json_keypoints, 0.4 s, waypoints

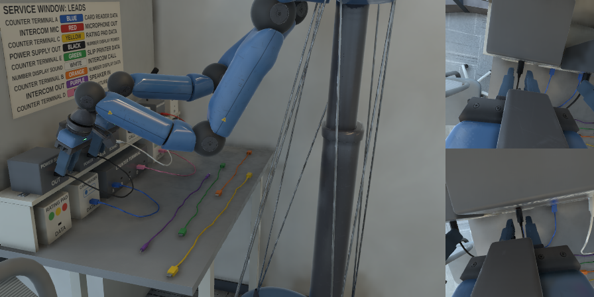R 594 234 213, 42 -2 -91, -5 -100 0, 25. L 602 393 213, 43 -2 -90, -4 -100 0, 25. Base. Camera -77 1392 655, 22 -92 -32, -97 -24 1
{"right": {"points": [544.1, 235.7, 321.5, 595.5, 256.3, 212.6, 593.4, 211.0, 212.5]}, "left": {"points": [550.6, 395.3, 321.2, 600.9, 370.6, 212.6, 602.8, 415.8, 212.7]}, "base": [0.0, 0.0, 0.000]}

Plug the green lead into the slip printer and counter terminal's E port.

{"right": {"points": [472.6, 211.4, 342.1, 526.3, 228.6, 233.4, 519.4, 179.8, 233.3]}, "left": {"points": [477.9, 385.9, 343.3, 532.1, 363.9, 235.6, 529.1, 413.8, 235.5]}, "base": [0.0, -0.1, 0.000]}
